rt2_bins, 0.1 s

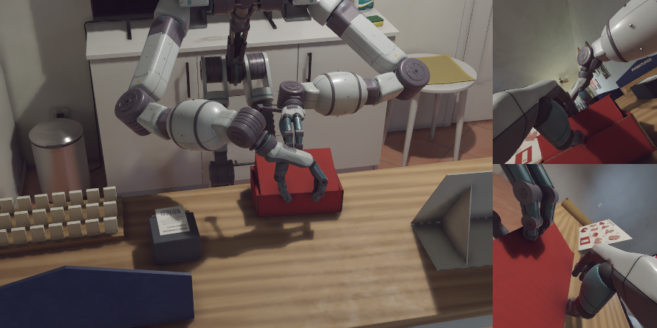R 839 16 861, 22 13 -97, 17 97 17, 55, tips 21 20 153, 30 95 155, 6 96 154. L 675 28 897, 75 -11 -65, -65 6 -76, 37, tips 21 -30 153, 30 -88 154, 6 -88 155. Base. Camera 2258 -397 1902, -83 15 -54, 18 98 0

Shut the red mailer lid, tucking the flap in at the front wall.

0 128 128 128 128 128 128 136 128 128 128 128 128 128 128 128 128 126 128 126 132 147 129 176 128 128 128 128 128 128 128 128 128 128 128 128
